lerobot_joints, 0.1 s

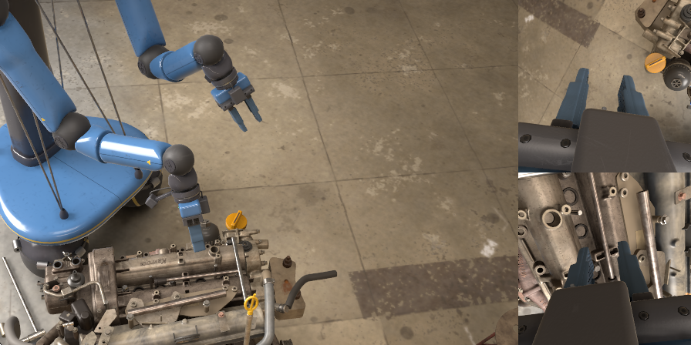R joints -8 28 80 -18 -83 -40, 697 -198 633, 46 -24 -85, 60 -63 50, 30. L joints -17 27 110 -15 -105 -20, 628 108 778, 56 9 -82, -38 -86 -35, 36. Torso joints 394. Camera 1312 -1046 2103, -32 58 -75, 82 56 8
{"right_j1.pos": -7.9, "right_j2.pos": 28.4, "right_j3.pos": 80.3, "right_j4.pos": -17.7, "right_j5.pos": -82.5, "right_j6.pos": -40.1, "right_grip.pos": 32, "left_j1.pos": -16.7, "left_j2.pos": 27.3, "left_j3.pos": 110.2, "left_j4.pos": -14.7, "left_j5.pos": -105.0, "left_j6.pos": -20.2, "left_grip.pos": 38, "t1.pos": 393.8}

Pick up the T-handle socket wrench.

{"right_j1.pos": -7.9, "right_j2.pos": 28.6, "right_j3.pos": 81.0, "right_j4.pos": -17.7, "right_j5.pos": -83.3, "right_j6.pos": -40.4, "right_grip.pos": 32, "left_j1.pos": -16.7, "left_j2.pos": 27.9, "left_j3.pos": 110.5, "left_j4.pos": -14.8, "left_j5.pos": -105.9, "left_j6.pos": -20.4, "left_grip.pos": 38, "t1.pos": 381.6}
